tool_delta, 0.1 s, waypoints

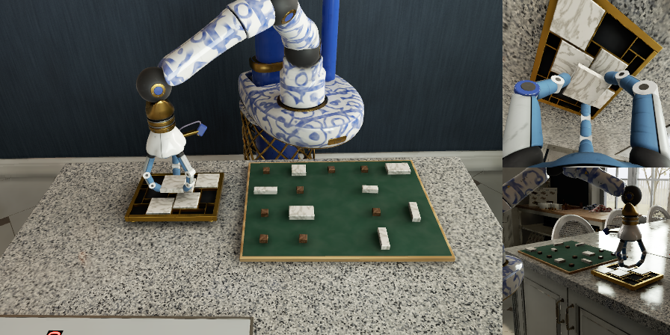R -222 630 875, 1 100 -1, -6 -1 -100, 59, tips 0 -35 146, 34 20 146, -34 18 146. Base. Camera 694, -3 56 82, 100 5 0

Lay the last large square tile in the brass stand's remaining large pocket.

R476493501501499503486t500508498i485495496m516494496 B500500500
